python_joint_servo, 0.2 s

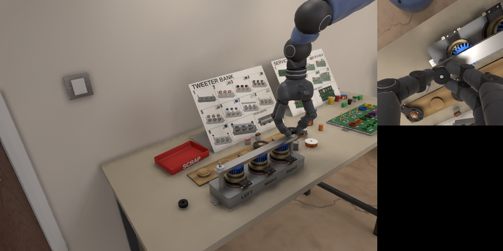R joints 130 33 -122 119 -67 24 125, 659 -151 993, 0 0 -100, 69 72 0, 16, tips 0 -20 175, 15 19 177, -15 18 176. Torso joints 580. Base. Camera 296 594 1382, 71 -58 -40, -66 -74 -11
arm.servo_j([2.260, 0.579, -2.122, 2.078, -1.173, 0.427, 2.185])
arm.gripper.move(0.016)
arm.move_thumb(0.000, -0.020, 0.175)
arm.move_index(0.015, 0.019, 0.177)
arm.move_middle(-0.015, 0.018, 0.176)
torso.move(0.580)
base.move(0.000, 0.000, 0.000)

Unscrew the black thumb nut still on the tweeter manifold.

arm.servo_j([2.278, 0.568, -2.150, 2.076, -1.148, 0.435, 1.778])
arm.gripper.move(0.001)
arm.move_thumb(0.000, 0.013, 0.157)
arm.move_index(0.015, -0.009, 0.165)
arm.move_middle(-0.015, -0.007, 0.165)
torso.move(0.581)
